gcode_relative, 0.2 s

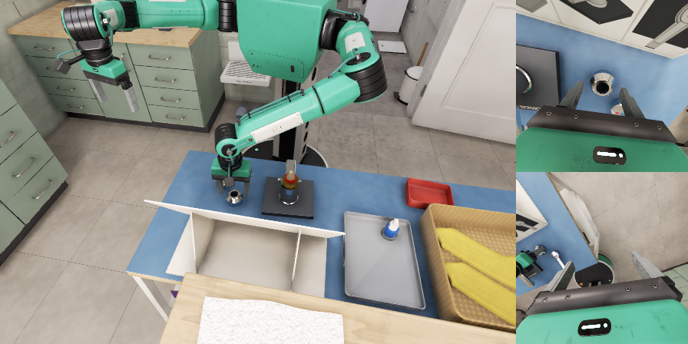R 699 -241 301, 0 0 -100, 0 -100 0, 110. L 666 94 47, 0 1 -100, 32 -95 -1, 70. Camera 1162 432 759, -61 -31 -72, -44 90 -1

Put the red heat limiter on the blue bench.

T2 G91 G1 X-6.0 Y14.4 Z42.1
